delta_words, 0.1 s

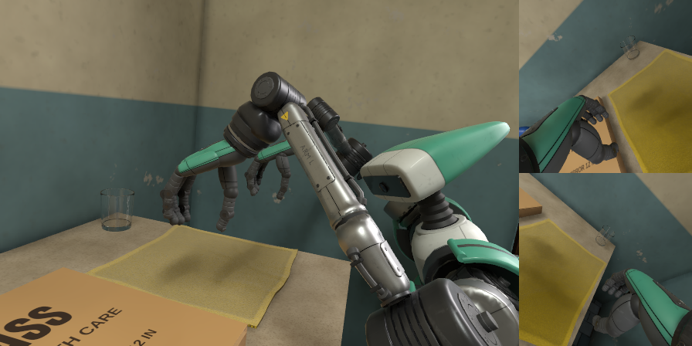R 38 187 815, 0 100 0, -95 0 30, 50, tips 15 16 124, 21 80 125, 4 81 125, -12 82 122, -27 84 109. L -72 175 529, -1 100 -1, 95 1 -31, 50, tips 15 -16 124, 21 -80 125, 4 -81 125, -12 -82 122, -27 -84 109. Camera 1165, 2 17 98, 99 -10 0

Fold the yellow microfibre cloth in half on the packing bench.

R left 33 down 39 near 10 tipaway 0 open 4t500496500i500502500m500500500r500500500l500501500 L left 15 down 49 away 14 open 5t500504499i500498500m500499500r500501500l500500500
